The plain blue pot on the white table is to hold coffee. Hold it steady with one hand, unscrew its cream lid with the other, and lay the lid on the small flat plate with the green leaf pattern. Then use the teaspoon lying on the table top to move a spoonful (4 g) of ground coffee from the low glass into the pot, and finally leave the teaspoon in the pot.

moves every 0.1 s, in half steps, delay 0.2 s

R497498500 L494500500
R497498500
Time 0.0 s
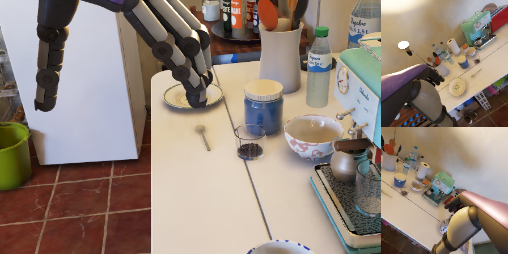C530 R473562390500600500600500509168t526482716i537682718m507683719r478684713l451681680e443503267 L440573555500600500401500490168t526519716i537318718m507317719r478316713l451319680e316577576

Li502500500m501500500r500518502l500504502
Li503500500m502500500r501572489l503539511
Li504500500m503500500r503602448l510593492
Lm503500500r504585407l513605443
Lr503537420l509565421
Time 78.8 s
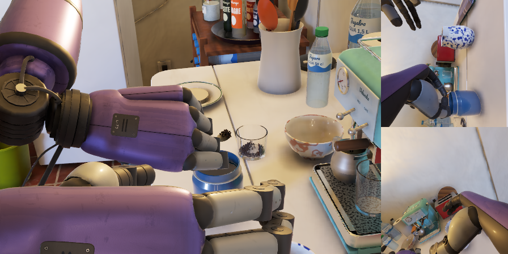C530 R499578353538543582591500458132t526503718i541661719m511661719r483571616l463569604e411578194 L498617423549563561414521547000t527433695i532405697m511421610r483424598l461426589e422526507

L488516481
L493512493
hold
L499498499499502501500
L497498500
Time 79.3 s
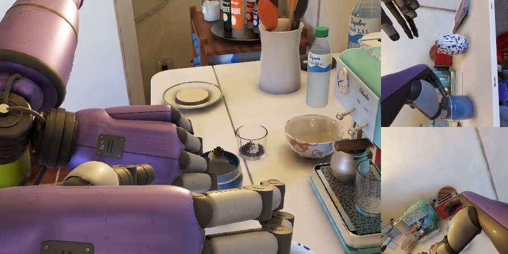C530 R499578353538543582591500458132t526503718i541661719m511661719r483571616l463569604e411578194 L494621416549563560415520548000t527433695i532405697m511421610r483424598l461426589e426529500

hold
hold
hold
hold
hold
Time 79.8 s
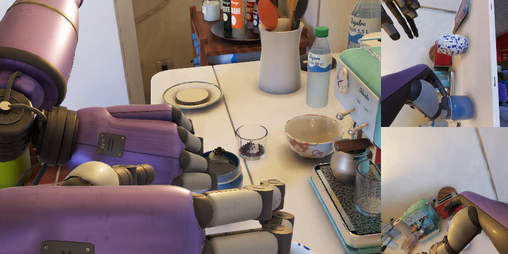C530 R499578353538543582591500458132t526503718i541661719m511661719r483571616l463569604e411578194 L494621417549564559415520549000t527433695i532405697m511421610r483424598l461426589e425529501

hold
L499492501493500504500
L500486503486500508500
L503480506475500515500
L502478509471500519500
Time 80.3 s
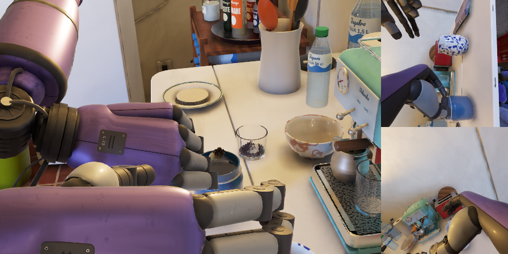C530 R499578353538543582591500458132t526503718i541661719m511661719r483571616l463569604e411578194 L495620416548566557415520548000t527433695i532405697m511421610r483424598l461426589e425529502

Re505506509 L504476510467500520500e460502578
L505476512467500520500
L507476513465500518500t502493498
L506476516465500518500
L509478519465500518500
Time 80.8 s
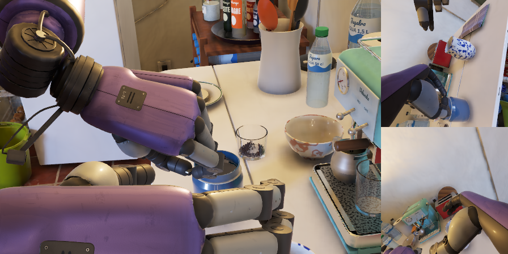C530 R499578353538543582591500458132t526503718i541661719m511661719r483571616l463569604e411578194 L495616417534586538411516543000t527433695i532405697m511421610r483424598l461426589e416527519

L511476520465500518500
Re505508509 L512478522464500520500e457520556
L512480522462500518500e461524552
L512482525464498517500e464526544
L512484525465498518500
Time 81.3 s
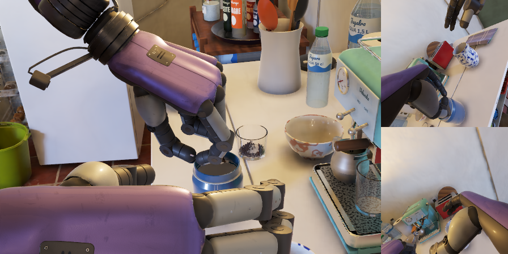C530 R499578353538543582591500458132t526503718i541661719m511661719r483571616l463569604e410579194 L497612420515598510409510539000t527433695i532405697m511421610r483424598l461426589e404529537

L514486527465498518500
L516490529465498518500
L517494533467498517500
L519494532467498517500
L517494530465496518500
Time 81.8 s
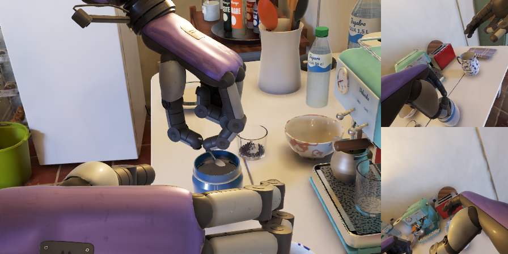C530 R499578353538543582591500458132t526503718i541661719m511661719r483571616l463569604e411579194 L500609425496598480407504537000t527433695i532405697m511421610r483424598l461426589e393535548

L517494530467496517500
L513496526471498516500
L511494520478498512500
L504478507488498505500
L496454498e519490485
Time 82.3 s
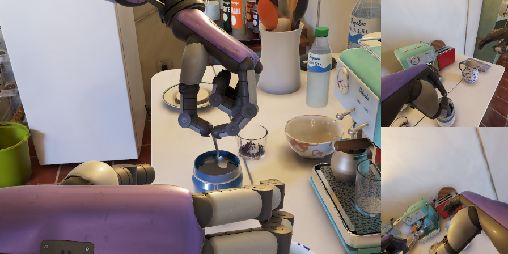C530 R499578353538543582591500458132t526503718i541661719m511661719r483571616l463569604e411579194 L504607431480586454407498536000t527433695i532405697m511421610r483424598l461426589e388545553

L492436494504498499500e522472482
L493432495506498497500e523472481
L500446506506498497500e516480485
L507466526504496499500e513488488
L519486550501494499500
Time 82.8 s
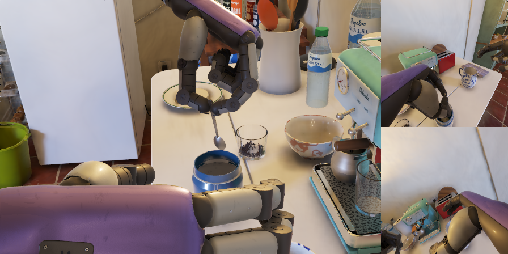C530 R499578353538543582591500458132t526503718i541661719m511661719r483571616l463569604e411579194 L504594431481585452406499535000t527433695i532405697m511421610r483424598l461426589e388542554

L527508570501492499500
L535520585500488500500
L539520595500486500500
L539516598501486499500e504514499
Re510506507 L537518596503486497500e506510497
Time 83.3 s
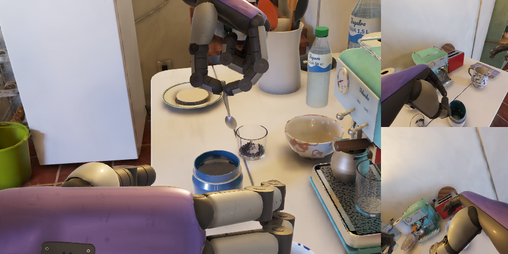C530 R499578353538543582591500458132t526503718i541661719m511661719r483571616l463569604e410578194 L511594448485587452404499527000t527433695i532405697m511421610r483424598l461426589e384541556

L533524586504486499500e510514493
L528524572503488497500e512514492
L515540546506492497500
L508556520507494496500
L501558501
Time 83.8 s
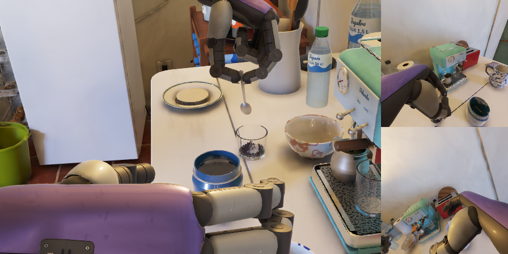C530 R499578353538543582591500458132t526503718i541661719m511661719r483571616l463569604e411578194 L521600471491587452401499517000t527433695i532405697m511421610r483424598l461426589e380543559

L494550497506498497500
L494526497
L497508497
hold
hold
